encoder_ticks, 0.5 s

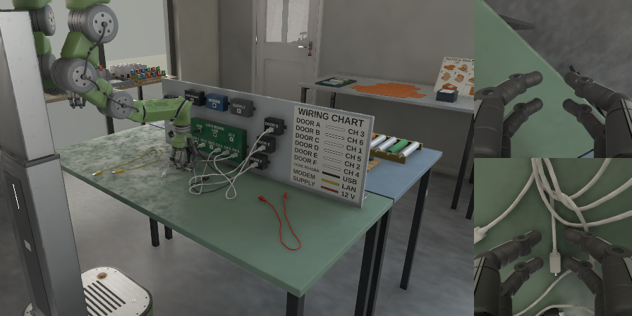R joints -1 -31 68 45 31 -99 33, 421 -188 20, 0 0 -100, 100 -3 0, 24, tips 19 -20 147, 18 20 147, -18 20 147, -18 -20 147. L joints 49 -14 62 64 60 -147 -126, 348 504 185, 0 -1 -100, 72 69 0, 24, tips 19 20 147, 18 -20 147, -18 -20 147, -18 21 147. Torso joints 818. Base. Camera -581 -1344 665, 70 60 -37, 65 -76 0
2033,1693,2824,2565,2397,920,2425,24,19,-20,147,18,20,147,-18,20,147,-18,-20,147,2607,1891,2753,2778,2730,375,619,24,19,20,147,18,-20,147,-18,-20,147,-18,21,147,818,0,0,2048

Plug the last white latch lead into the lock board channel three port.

2032,1707,2809,2556,2391,935,2420,23,19,-19,147,18,18,147,-18,19,147,-18,-19,147,2606,1893,2752,2777,2729,375,620,24,19,21,147,18,-20,146,-18,-21,147,-18,21,147,818,0,0,2048
